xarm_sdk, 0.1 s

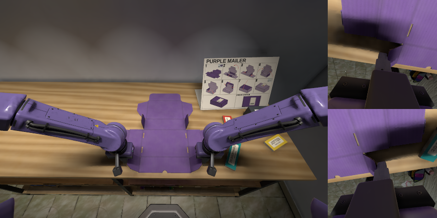R 348 -173 55, 0 0 -100, -1 -100 0, 0. L 349 169 55, 1 1 -100, 0 -100 -1, 0. Base. Head 0 50. Camera 125 1 665, 64 0 -76, 0 -100 0
right.set_servo_cartesian([348.4, -172.9, 55.0, 179.8, -0.2, -0.4])
right.set_gripper_position(0)
left.set_servo_cartesian([348.7, 168.9, 54.5, -179.7, -0.3, -0.3])
left.set_gripper_position(0)
base.move(0.0, 0.0, 0.0)
head.move(0.1, 50.0)

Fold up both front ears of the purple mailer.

right.set_servo_cartesian([349.0, -146.6, 62.5, 180.2, -0.1, -0.3])
left.set_servo_cartesian([349.1, 140.5, 62.2, -180.1, -0.3, -0.3])
